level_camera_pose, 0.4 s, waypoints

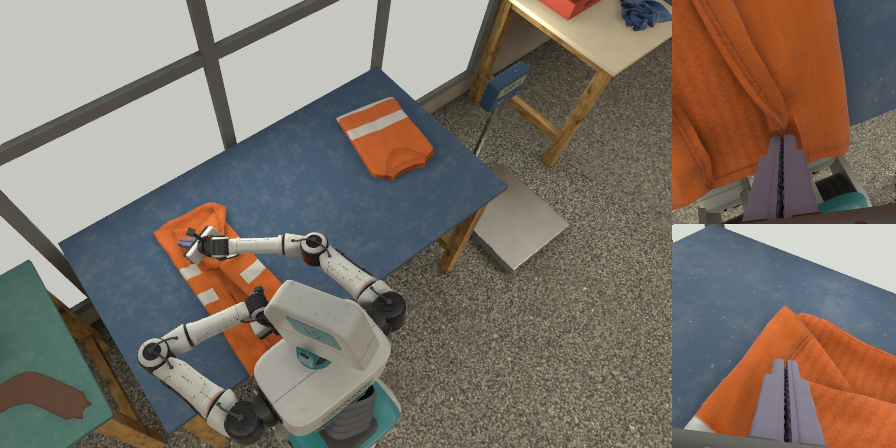R -496 1637 838, -66 65 38, 49 0 87, 2. L -106 1658 517, 31 95 -3, 82 -25 51, 2. Base. Camera 1684, 2 87 49, 100 -3 0
R376909460434565538549500587002 L474914379531595497582475551002 B500500500

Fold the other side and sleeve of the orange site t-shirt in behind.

R378904460433565538549500587000 L474912382531595497582475551002
